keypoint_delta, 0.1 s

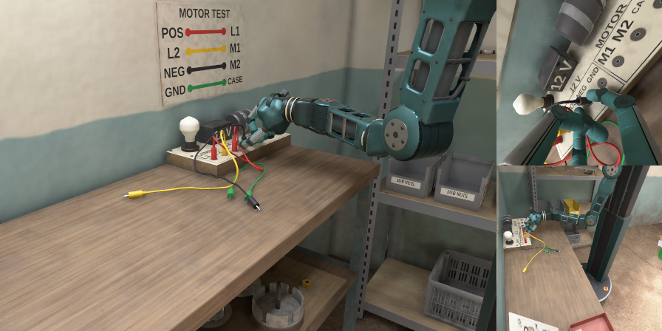R -5 295 1033, -63 63 45, 51 78 -37, 33, tips 0 30 106, 19 11 152, -19 11 153. Base. Camera 359, 0 34 94, 100 -1 0

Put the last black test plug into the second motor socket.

R510489486501498503498493511t500500499i500500500m500500500 B500500500
